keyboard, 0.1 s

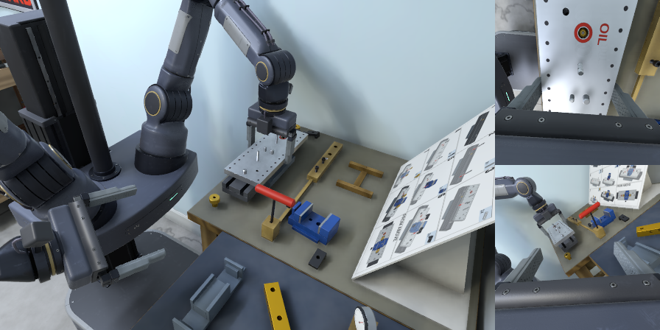R -161 398 370, 78 17 60, 50 40 -77, 110. L 66 491 710, 0 100 1, 84 0 -55, 99. Base. Camera 547, 1 60 80, 100 -2 0

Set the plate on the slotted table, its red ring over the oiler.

L> f1 q1 x10
